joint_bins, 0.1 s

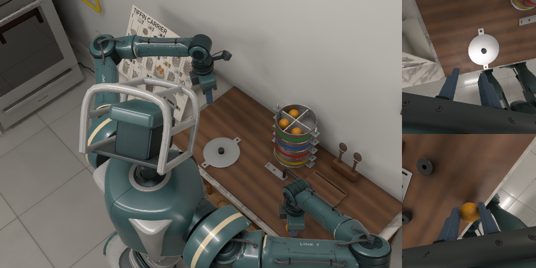R joints 97 53 -123 128 76 -65 122, 334 -205 59, 1 1 -100, -71 -70 -1, 34. L joints 109 58 -98 112 103 -93 28, 415 246 256, 0 -1 -100, -45 -89 1, 36. Torso joints 386. Base. Camera -217 -587 1378, 36 51 -78, 74 -67 -10

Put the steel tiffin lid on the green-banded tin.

143 131 132 133 144 120 125 65 120 127 126 132 121 137 105 83 127 128 128 128
